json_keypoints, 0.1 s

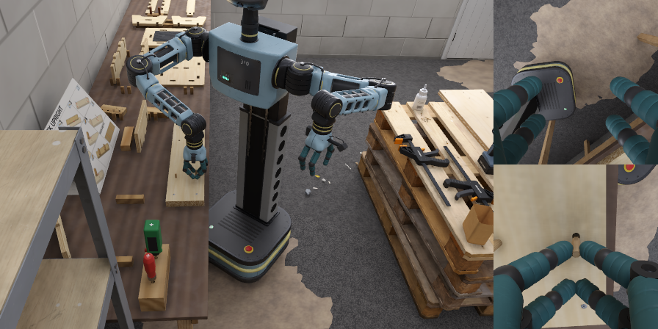R 378 5 68, 0 0 -100, -57 82 0, 4, tips 19 -9 131, 19 10 131, -19 6 130, -19 -7 130. L 289 435 280, 0 0 -100, 99 -14 0, 54, tips 19 35 131, 19 -35 131, -19 -35 131, -19 35 131. Base. Camera 1245 798 1105, -64 -42 -65, -58 82 5
{"right": {"points": [377.2, 4.9, 188.2, 384.5, -4.7, 68.2, 371.0, 14.6, 68.1], "thumb": [18.8, -9.4, 131.4], "index": [18.6, 10.4, 131.5], "middle": [-18.6, 6.2, 130.5], "ring": [-18.6, -7.0, 130.3]}, "left": {"points": [288.7, 435.5, 400.0, 325.6, 430.1, 280.1, 252.1, 440.5, 280.0], "thumb": [18.6, 35.4, 131.4], "index": [18.6, -35.1, 131.3], "middle": [-18.6, -35.1, 131.4], "ring": [-18.6, 35.4, 131.3]}, "base": [0.0, 0.0, 0.000]}

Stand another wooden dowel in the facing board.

{"right": {"points": [377.2, 4.6, 185.7, 383.3, -3.5, 65.7, 371.8, 12.8, 65.7], "thumb": [18.8, -4.9, 130.3], "index": [18.6, 3.9, 129.4], "middle": [-18.6, 2.9, 129.2], "ring": [-18.6, -3.9, 129.0]}, "left": {"points": [288.7, 435.5, 400.0, 325.9, 430.1, 280.1, 252.0, 440.6, 279.9], "thumb": [18.6, 35.5, 131.7], "index": [18.6, -35.4, 131.3], "middle": [-18.6, -35.8, 131.6], "ring": [-18.6, 35.7, 131.3]}}
